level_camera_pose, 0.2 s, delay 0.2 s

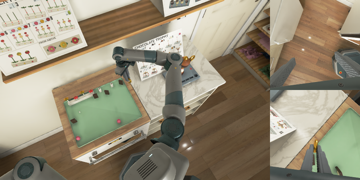R -71 1055 633, 16 98 -10, -51 0 -86, 11. L -661 991 -234, 0 100 0, 52 0 85, 128. Base. Camera 2063, -1 89 46, 100 2 0
R482764408516598490449500414011 L335748192500600500552500585128 B500500500

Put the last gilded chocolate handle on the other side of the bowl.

R496763410513598484423500437008
